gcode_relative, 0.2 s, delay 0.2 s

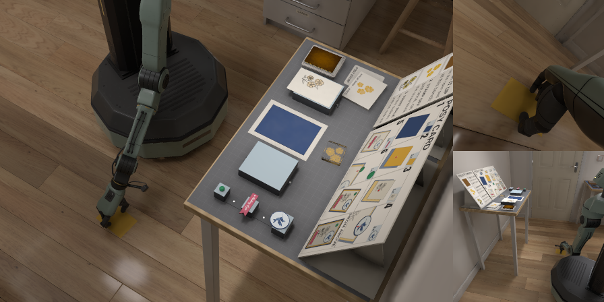R 361 -438 16, 0 0 -100, 27 -96 0, 36, tips 20 18 136, 20 94 138, 8 52 90, -14 48 80. Base. Camera 1452 -676 2079, -45 32 -84, 57 82 1

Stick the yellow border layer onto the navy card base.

G91 G1 X0.0 Y0.0 Z0.0 A0.0 B0.0 C0.0 S49.6
M100 (thumb) 0.5 -1.2 -0.3
M100 (index) 0.0 1.9 -0.2
